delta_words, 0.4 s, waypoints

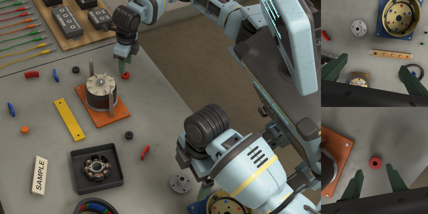R -43 964 999, 0 100 1, 32 0 95, 49. L 147 811 467, -1 100 0, 41 1 -91, 110. Base. Camera 1029, 7 76 64, 100 -9 0

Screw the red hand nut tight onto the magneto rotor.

R right 1 down 45 away 1 ccw 6 L right 0 B500500500
